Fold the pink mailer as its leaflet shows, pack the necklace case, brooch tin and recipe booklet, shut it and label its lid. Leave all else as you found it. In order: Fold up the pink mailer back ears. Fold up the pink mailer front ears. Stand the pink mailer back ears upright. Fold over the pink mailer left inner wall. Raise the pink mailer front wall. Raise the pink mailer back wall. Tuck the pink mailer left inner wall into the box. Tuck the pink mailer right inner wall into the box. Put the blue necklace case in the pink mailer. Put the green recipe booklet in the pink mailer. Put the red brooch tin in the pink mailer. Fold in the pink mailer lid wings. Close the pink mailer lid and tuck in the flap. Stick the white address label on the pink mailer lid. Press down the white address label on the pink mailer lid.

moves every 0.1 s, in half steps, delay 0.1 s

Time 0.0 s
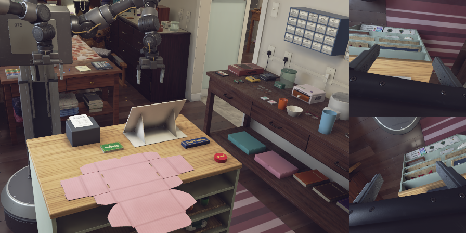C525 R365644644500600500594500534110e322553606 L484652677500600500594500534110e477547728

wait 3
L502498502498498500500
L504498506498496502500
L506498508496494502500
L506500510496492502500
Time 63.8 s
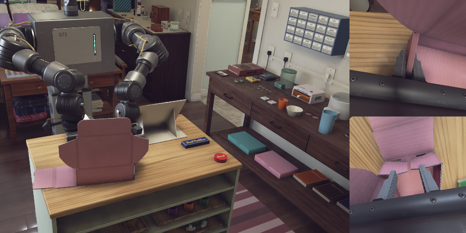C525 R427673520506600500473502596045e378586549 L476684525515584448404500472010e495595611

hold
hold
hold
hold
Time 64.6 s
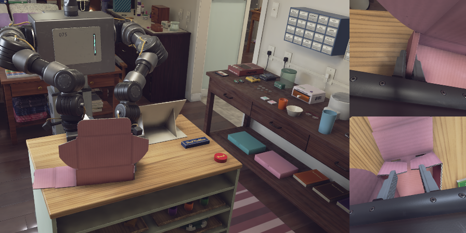C525 R427673520506600500473502596045e378586549 L475684525514585450404500473009e494596611

L506552496e464542487
Le461540485
hold
hold
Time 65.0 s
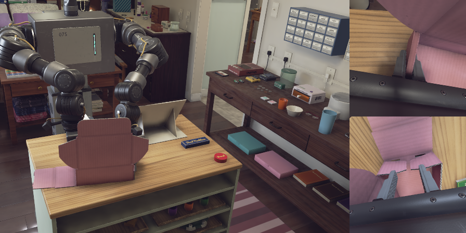C525 R427673520506600500473501596045e378586549 L475685525514585450404500473009e495597611

hold
L506540494494504498506
R504524494502500502507 L506532494
L506520494
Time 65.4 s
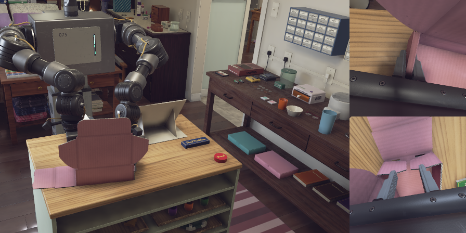C525 R427673520506600501473501596045e378586549 L475685525513586451404500474015e495598611

R506524492 L508506494
L508498492
L508492490
L508490490
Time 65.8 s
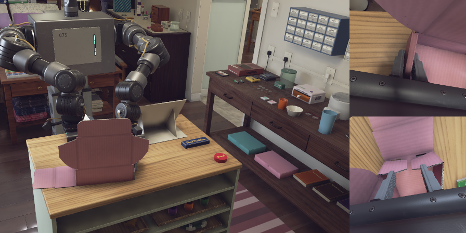C525 R427673519506600501473501596052e378586549 L475683524513585449403500475015e496596612

R502524496 L508494490496500498492
hold
hold
hold
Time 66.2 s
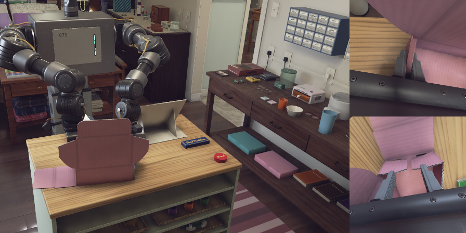C525 R427672519506600501473501596052e378586549 L476682524514584448403500474009e496595612

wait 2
L506508498
L506514498
L506522498
L506528498
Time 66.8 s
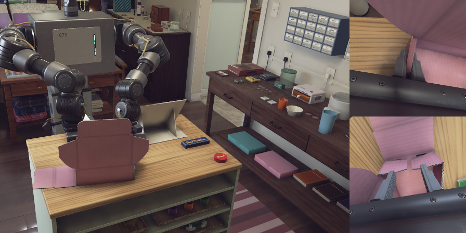C525 R427672519506600500473501596052e378586549 L476682523514584448403500474009e496595612

L506536498
L506542498
L506548500
R504524496502498502500 L506548500
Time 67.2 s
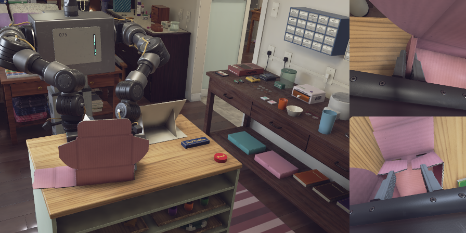C525 R427672519506600500473502596052e378586549 L476683523515583446403500474009e496597612

L506550500
L506552500
L506550500
L506548500
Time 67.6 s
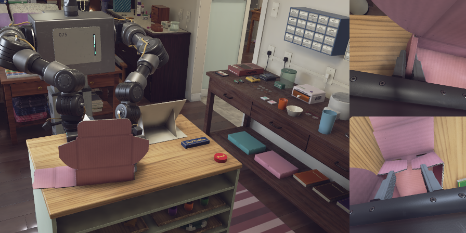C525 R427672519506600500472502596052e378586549 L476684523514584447403500474010e496598611

hold
hold
R502514498 L506540498
R498502498502498502460 L506536498
R490478498500494502460 L506532498
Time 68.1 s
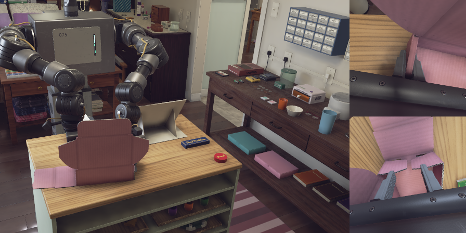C525 R427672520506600500472501596052e378586549 L476684523514584448403500474009e495598611

R482458495496484502460 L506528498
R468466489490462504466
R453490486484444507500
R443508484482434507500
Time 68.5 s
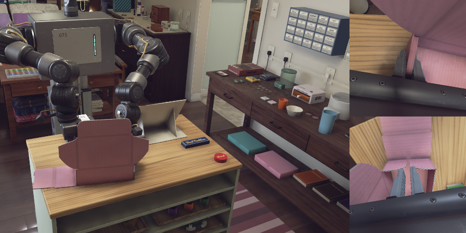C525 R421665519504600496455505589012e372580548 L476684523514584448403500474009e496598612

R443512482482430507500e391480480
R443514480482428509500e397484484
R445516478480430511500e401488488
R443522476480430513500e404496489
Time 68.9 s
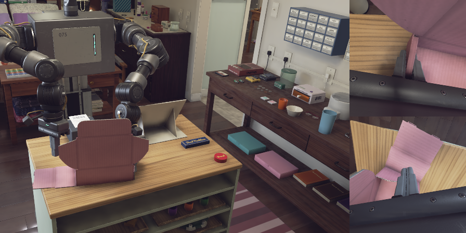C525 R408666516504599484417512555000e359574546 L476684523514584448403500474009e496597612

R443526472481430515500e402510490
R445528470481432517500e400522490
R449528470481436519500e400536490
R457526474485444517500e400536494
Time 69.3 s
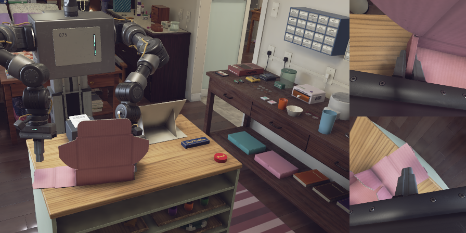C525 R395670511505596472400507507000e348574544 L476684523514584448403500474009e496598612

R465524477486454512500
R477518483490470508500
R488512488494480506500
hold
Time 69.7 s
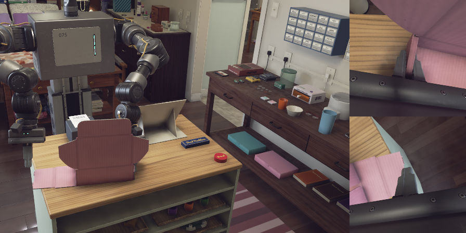C525 R388674508506593465403498478000e339578544 L476684523514584448403500474009e496598612

hold
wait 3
R506504500
hold
hold
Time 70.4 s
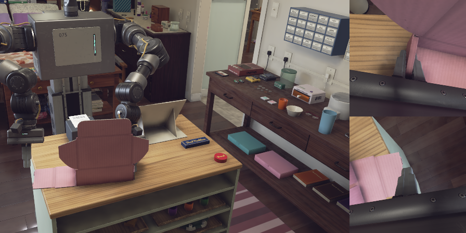C525 R387674508506593464403497475000e338578544 L476684523514584448403500474009e496598612

hold
R508518498
R508532500
R508550500
R506562500
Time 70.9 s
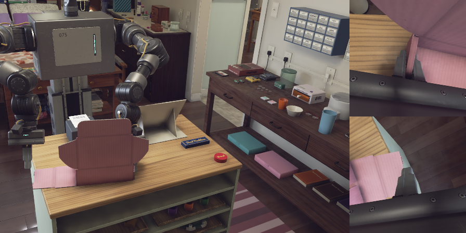C525 R388676508507593464403497475000e338579543 L476684523514584448403500474009e496598612

R506558500e464554495
R508546500e458550498
R506532498e460540497
R506524498e460528499
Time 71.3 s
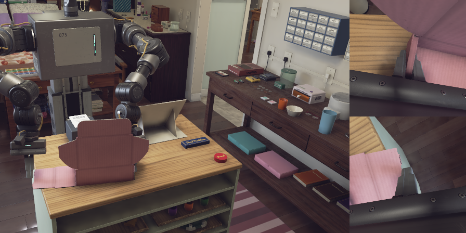C525 R388686508506593465403497476000e339587542 L476684523514584448403500474009e496597612

R512516500e464516501
R520510503e470512501
R522504503e472508501
R524502503e470508501
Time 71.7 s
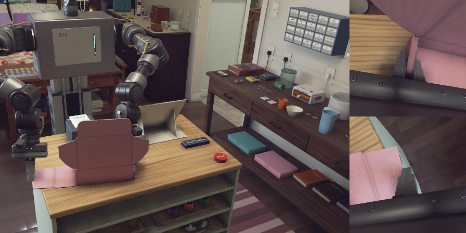C525 R389689509506593464403497476000e341590542 L476684523514584448403501474009e496597611

R522498501502500500500e468506501
R522490501
R522482501502498494500
R524478503504496488500
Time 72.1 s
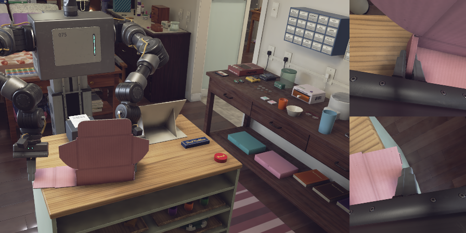C525 R389688509504593464403495477000e342589542 L476684523514584448403501474009e496597612

R526472505507492482500
R530466505509490476500
R540464507509488472500
R542466506507488474500
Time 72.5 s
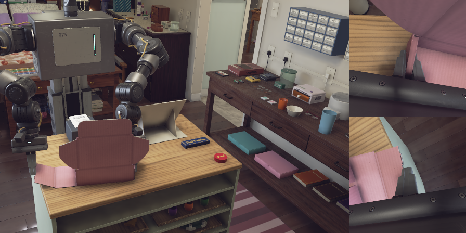C525 R392680509518593468404508472000e332586543 L476684523514585448403501474009e496598612

R520476501503494486500
R488494492500500502500
R468530487499506514500
R466562487497508518500
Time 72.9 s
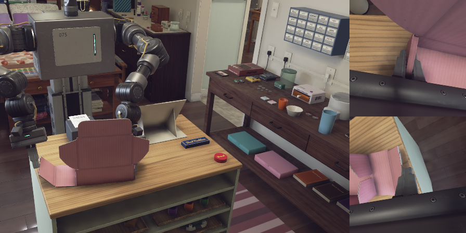C525 R393676509524592469406514469000e328586543 L476684523514585448403501474009e496598612

R482568495497506516500
R502550500 L502528500
R520528503500500500500e482518501
R528512505502498494500e468514503
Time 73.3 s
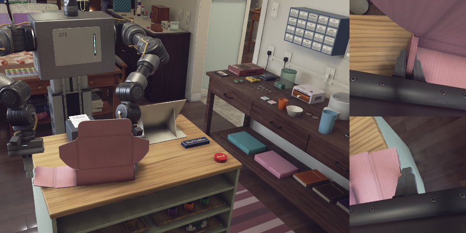C525 R389686509515593467404506472000e333590542 L476684523514585448403501474009e496597612

R528492503506494488500e444508508 L504528500
R532478503507492480500e426508511
R538470507507490476500e422504513
R546470508507490476500
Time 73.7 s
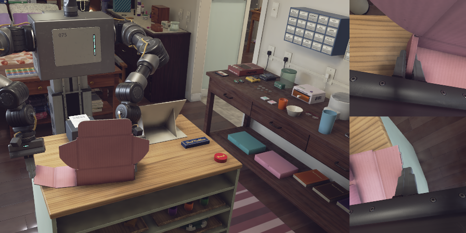C525 R392684509524592470406515470000e327589543 L476684523514585449403501474009e496598612

R554476510507488478500
R556486510507490482500
R546500508506494488500
R538514507502498496500
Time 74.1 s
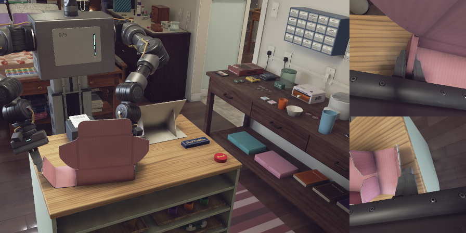C525 R399678511538589475410528465000e325589544 L476684523514585448403501474009e496597612

R524536505498502506500
R518552503499504514500
R514562503499504518500
R514550498499504514500
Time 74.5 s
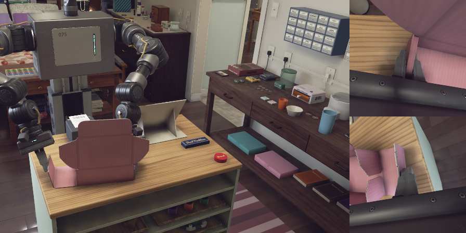C525 R403682512536590474410526466000e330592543 L476684523514585448403501474009e495598611

R512522498498504508500
R516510503
R522508505
R528508505
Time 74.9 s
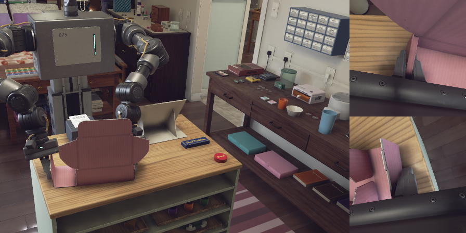C525 R405687512529591471407519468000e337594542 L476684523514585449403501474009e496598612

R526504505502500500500
R526500505500500502500
R524492505
R528482505500498502500
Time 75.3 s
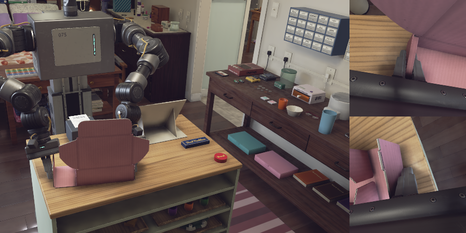C525 R405687513525592470406516469000e341593542 L476684523514585449403501475009e496597612

R528472505500500504500e478480503
R532464507500502504500e486472502
R538462509500502504500
R544464510500500506500
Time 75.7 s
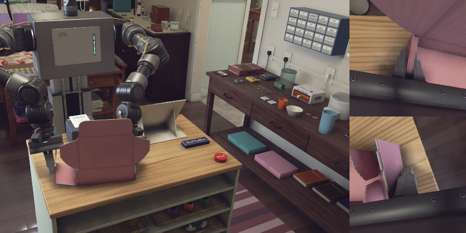C525 R407681513521592469405512471000e345588542 L477684523514585449403501475009e496597612

R550468512500500506500
R552472512500502506516
R552472510498502506500
R548470504496502506538
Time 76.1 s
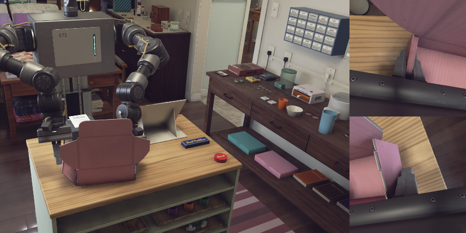C525 R414673515516593467404506472000e355582544 L477684523514585449403501475009e496598612

R550474496490502502500
R550482492484500497533 L498528498
R550500488480500493500
R544514486480500495500
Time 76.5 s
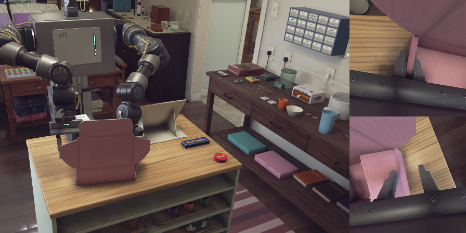C525 R423667516514591460404503473051e365579546 L477684523514585449403501474009e496598612

R530516487488500496500 L498528500
hold
hold
hold
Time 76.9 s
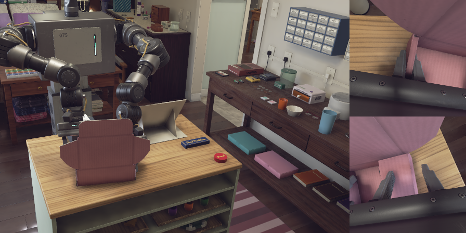C525 R428668514517586452404503473056e369581547 L477684523514585449403501474009e496598612

hold
hold
R514520494500498496500
R524530489498496492500
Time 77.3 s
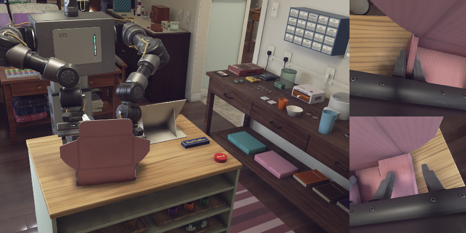C525 R429668514518586452404505472056e369582547 L477684523514585449403501474009e496598612

R526534491496500498500
R524534495496504506489
R516538495496506510500
R506542492496506508484
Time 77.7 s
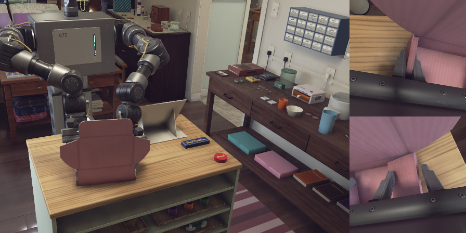C525 R433674514516585449404502474054e375587548 L477684523514585449403501474009e496598612

R498542490
R498542492500500502489e459520483
R494532490500500500500e449508482
R496524492500500498490e443508480
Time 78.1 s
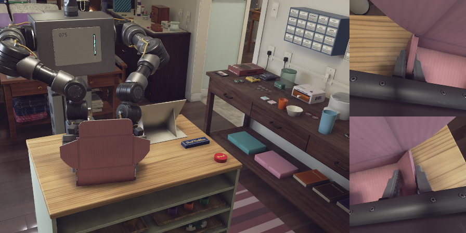C525 R431680512513584447403500475030e376590548 L477684523514585449403501474009e496597612

R494516492500500500490
R498514494502500500490
R500512496502500502490
R504512496502500502491
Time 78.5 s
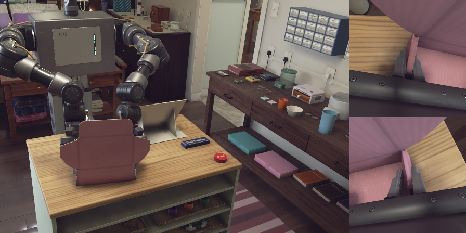C525 R429681512514584447403500475016e374590547 L477684523514585449403501474009e496597612

hold
hold
R508518498
R508526498500500500496
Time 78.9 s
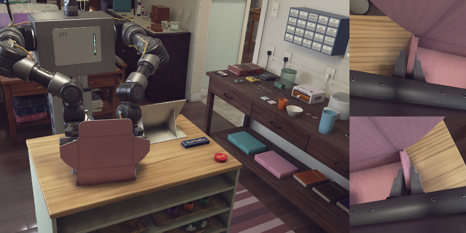C525 R429681512514584448403500475011e374590547 L477684523514585449403501474009e496598612

R508532498
R510538498
R510542498
R512540500
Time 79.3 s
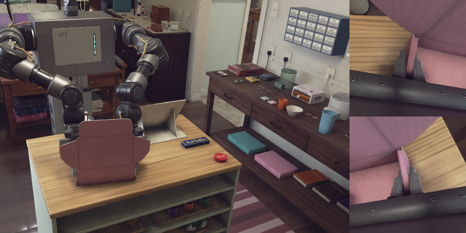C525 R428683512514583447403500475009e374592547 L477684523514585449403501474009e495598611

R512544500
R512546498
R512546498500500500500
R512544498
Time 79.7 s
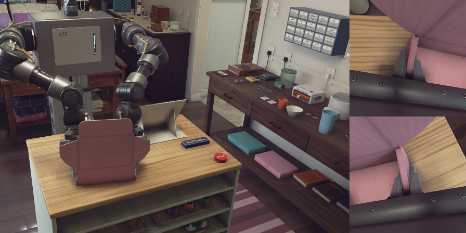C525 R428684512513585448403500475010e374593547 L477684523514585449403501474009e495598611

hold
R512542496
hold
hold
R512526494 L498522502
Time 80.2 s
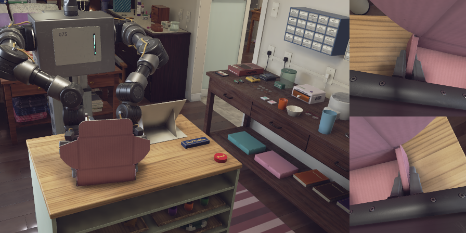C525 R428685512513586450403500475009e374593547 L477684523514585449403501474009e495598611

R510512494 L500516506
R510504492 L500510506
R510498492 L500504506
R512498496492498498500 L500502508
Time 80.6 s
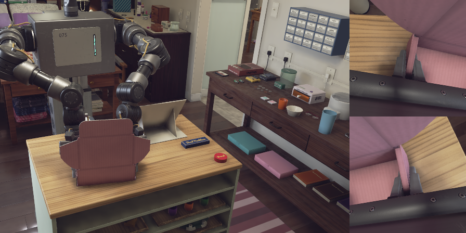C525 R428685512513586450403500474009e374592547 L477684524515585449404501473009e497597612

R512498500494498498500 L500504514498500500500
R516500503496496498500 L503506522498498502500
R520502507496494498500 L507506528498496502500
R524502511496492498500 L509506536500492500500
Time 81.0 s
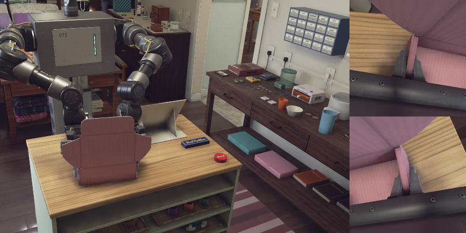C525 R430684513516585449405500470009e374592547 L478683527517584448405500470009e500596614

R527502515498490498500 L509508542502490500500
R527502515498488498500 L510508544500490502500
R527502515498488498500 L509508542500490502500
R526502513498490498500 L509508540502492502500
